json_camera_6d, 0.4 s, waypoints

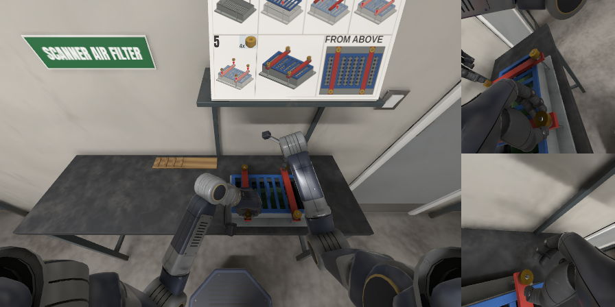R 245 38 703, 0 66 75, 63 -58 52, 43, tips 15 18 124, 24 75 125, 6 76 125, -10 40 66, -21 39 60. L 64 216 589, 0 65 76, -97 18 -15, 17, tips 13 -29 124, 25 -61 125, 6 -59 125, -10 -43 56, -22 -42 50. Base. Head 0 49. Camera 684, 0 -66 -75
{"right": {"position": [0.245, 0.038, 0.703], "rotation": [-0.778, -0.471, 0.415, 0.628, -0.582, 0.516], "gripper": 0.043, "thumb": [0.015, 0.018, 0.124], "index": [0.024, 0.075, 0.125], "middle": [0.006, 0.076, 0.125], "ring": [-0.010, 0.040, 0.066], "little": [-0.021, 0.039, 0.060]}, "left": {"position": [0.064, 0.216, 0.589], "rotation": [0.238, 0.734, -0.635, -0.971, 0.181, -0.155], "gripper": 0.017, "thumb": [0.013, -0.029, 0.124], "index": [0.025, -0.061, 0.125], "middle": [0.006, -0.059, 0.125], "ring": [-0.010, -0.043, 0.056], "little": [-0.022, -0.042, 0.050]}, "base": [0.000, 0.000, 0.000], "head": [0.001, 0.850]}

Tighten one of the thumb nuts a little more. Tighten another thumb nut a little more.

{"right": {"position": [0.245, 0.038, 0.702], "rotation": [-0.778, -0.471, 0.416, 0.628, -0.582, 0.516], "gripper": 0.043, "thumb": [0.015, 0.018, 0.124], "index": [0.024, 0.076, 0.125], "middle": [0.006, 0.075, 0.125], "ring": [-0.010, 0.040, 0.066], "little": [-0.021, 0.039, 0.059]}, "left": {"position": [0.064, 0.216, 0.588], "rotation": [0.221, 0.736, -0.640, -0.975, 0.168, -0.144], "gripper": 0.018, "thumb": [0.013, -0.027, 0.124], "index": [0.025, -0.063, 0.126], "middle": [0.006, -0.061, 0.125], "ring": [-0.010, -0.043, 0.056], "little": [-0.021, -0.041, 0.051]}, "base": [0.000, 0.000, -0.001], "head": [0.000, 0.849]}
